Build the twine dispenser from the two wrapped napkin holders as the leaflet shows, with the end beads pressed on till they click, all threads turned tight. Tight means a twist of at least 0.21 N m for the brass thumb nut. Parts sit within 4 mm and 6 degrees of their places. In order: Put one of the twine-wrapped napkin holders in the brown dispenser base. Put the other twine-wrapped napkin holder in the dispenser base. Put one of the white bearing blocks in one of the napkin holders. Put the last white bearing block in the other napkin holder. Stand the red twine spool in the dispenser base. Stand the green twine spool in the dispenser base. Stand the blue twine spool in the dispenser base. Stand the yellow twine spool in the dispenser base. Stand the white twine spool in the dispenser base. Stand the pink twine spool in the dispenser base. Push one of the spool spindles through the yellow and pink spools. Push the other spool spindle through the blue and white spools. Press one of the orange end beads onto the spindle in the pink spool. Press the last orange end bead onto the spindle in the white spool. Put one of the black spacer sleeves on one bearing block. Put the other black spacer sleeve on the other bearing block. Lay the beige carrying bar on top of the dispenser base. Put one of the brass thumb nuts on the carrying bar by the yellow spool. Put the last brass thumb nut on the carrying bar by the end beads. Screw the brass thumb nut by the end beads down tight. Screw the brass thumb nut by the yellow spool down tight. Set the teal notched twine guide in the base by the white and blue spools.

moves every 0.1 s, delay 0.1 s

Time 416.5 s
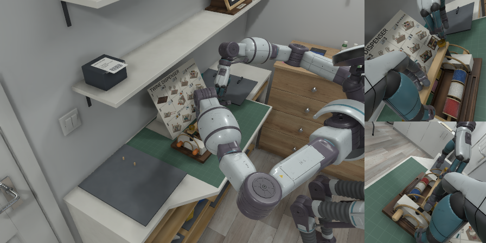C539 R550715571500600500455500411027t521523653i522587654m509554593e660684632 L521717521500600501515501401045t521475653i534410655m509410654e555682387

R499501486i499507501
R494501486i499507500 Li501498500
R490501488i499508501
R486501491i498509501e489495492
R484500495i498509501
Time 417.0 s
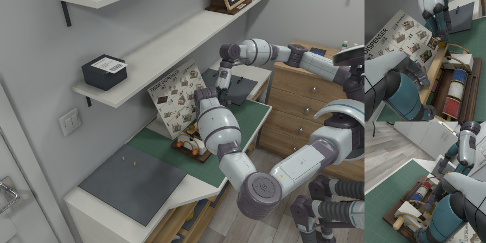C539 R550715564500600500456500410028t521523653i523588654m509554593e658684630 L521717521500600501515501401045t521475653i534409654m509410654e555682387

R483500500i497507500
R484501504
R486501508i499499499 Li500500501
R490501511i500497500
R494501513i500495500
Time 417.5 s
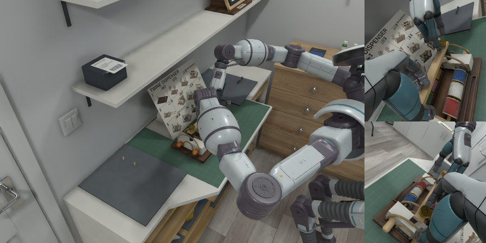C539 R543715564500600500456500410033t521523653i521598655m509554593e653683626 L521717521500600501515501401045t521475653i534409654m509410654e555682387

R497501514i501494500
R501501515i501493499
R505501514i501492499
R510501511i501492499
R512500508i501492500e512498509
